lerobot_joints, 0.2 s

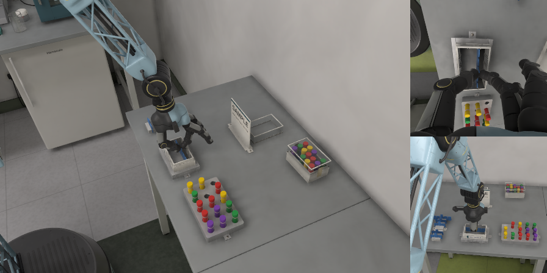R joints 20 39 1 113 4 20 -16, 669 -203 73, 14 -2 -99, 98 -12 15, 0, tips 0 -11 175, 30 95 176, 0 10 178, -30 95 176. Torso joints 582. Base. Camera 349 -1009 910, 34 65 -68, 86 -50 -5
{"j1.pos": 19.7, "j2.pos": 38.9, "j3.pos": 0.6, "j4.pos": 113.1, "j5.pos": 3.9, "j6.pos": 19.8, "j7.pos": -15.8, "grip.pos": 0, "thumb_x.pos": 0.0, "thumb_y.pos": -11.1, "thumb_z.pos": 174.9, "index_x.pos": 30.3, "index_y.pos": 94.8, "index_z.pos": 176.0, "middle_x.pos": 0.0, "middle_y.pos": 10.3, "middle_z.pos": 177.8, "ring_x.pos": -30.3, "ring_y.pos": 94.8, "ring_z.pos": 176.0, "t1.pos": 582.3, "forward.pos": 0.0, "left.pos": 0.0, "turn_left.pos": 0.0}

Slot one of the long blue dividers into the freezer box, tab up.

{"j1.pos": 19.7, "j2.pos": 38.9, "j3.pos": 0.6, "j4.pos": 113.1, "j5.pos": 3.9, "j6.pos": 19.8, "j7.pos": -15.8, "grip.pos": 0, "thumb_x.pos": 0.0, "thumb_y.pos": -11.6, "thumb_z.pos": 174.6, "index_x.pos": 30.3, "index_y.pos": 95.6, "index_z.pos": 175.9, "middle_x.pos": 0.0, "middle_y.pos": 10.9, "middle_z.pos": 177.4, "ring_x.pos": -30.3, "ring_y.pos": 95.6, "ring_z.pos": 175.9, "t1.pos": 582.4, "forward.pos": 0.0, "left.pos": 0.0, "turn_left.pos": 0.0}
